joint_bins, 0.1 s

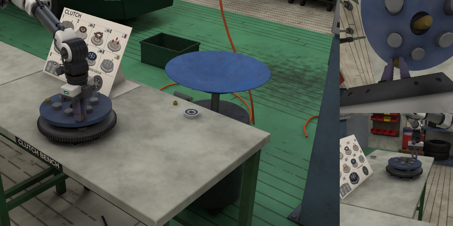R joints -55 108 107 139 -90 -66 161, 548 -56 107, 0 0 -100, 89 46 0, 16. Torso joints 637. Base. Camera 39 -1266 820, 51 71 -48, 82 -57 1

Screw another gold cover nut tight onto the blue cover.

128 128 128 128 128 128 130 63 128 128 128 128
